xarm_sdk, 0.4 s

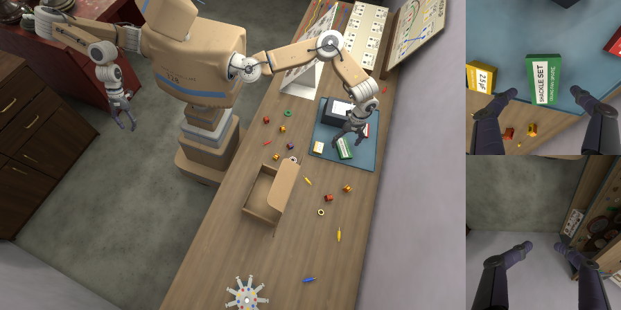R 379 -157 956, 40 12 -91, -5 99 11, 35, tips 0 -26 146, 0 25 147. L 56 763 845, 23 11 -97, -46 89 -1, 89, tips 0 53 146, 0 -52 146. Base. Camera 705 492 1785, -40 -18 -90, -37 93 -3
right.set_servo_cartesian([379.1, -157.1, 955.9, 172.9, 23.9, -180.0])
right.set_gripper_position(235)
right.move_thumb(0.0, -26.0, 146.1)
right.move_index(0.0, 25.5, 146.6)
left.set_servo_cartesian([56.2, 762.9, 845.0, -179.4, 14.9, -152.6])
left.set_gripper_position(600)
left.move_thumb(0.0, 53.4, 146.2)
left.move_index(0.0, -52.1, 146.4)
base.move(0.0, 0.0, 0.0)

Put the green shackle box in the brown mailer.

right.set_servo_cartesian([379.3, -157.2, 955.9, 172.8, 23.8, -180.0])
right.set_gripper_position(234)
right.move_thumb(0.0, -25.5, 146.3)
right.move_index(0.0, 25.9, 146.7)
left.set_servo_cartesian([56.1, 763.8, 842.8, -179.6, 15.0, -152.6])
left.set_gripper_position(580)
left.move_thumb(0.0, 49.4, 146.2)
left.move_index(0.0, -49.3, 146.4)
base.move(-0.1, 0.1, 0.0)
